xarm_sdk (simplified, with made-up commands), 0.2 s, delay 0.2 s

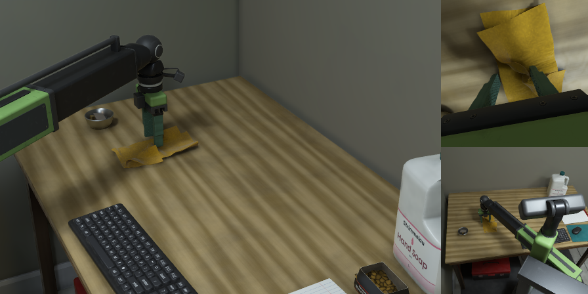R 278 761 29, 0 0 -100, 65 -76 0, 59. Camera 886 -944 948, -21 86 -47, 97 23 -1
arm.set_servo_cartesian([278.0, 761.1, 28.7, -179.9, 0.2, 40.7])
arm.set_gripper_position(460)

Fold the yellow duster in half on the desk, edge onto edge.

arm.set_servo_cartesian([274.1, 766.6, 28.8, -179.8, 0.2, 40.7])
arm.set_gripper_position(464)
